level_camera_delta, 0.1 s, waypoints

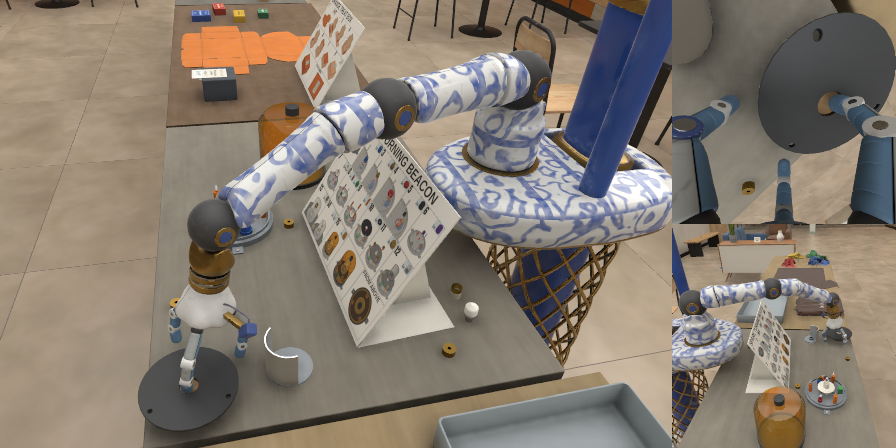R -195 689 542, -16 98 -14, -91 -20 -37, 110, tips 0 -63 147, 55 32 146, -54 32 146. Base. Camera 722, 2 60 80, 100 -4 0

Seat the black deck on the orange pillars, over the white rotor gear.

R500500500501500500501t500499500i500500500m499500500 B500500500
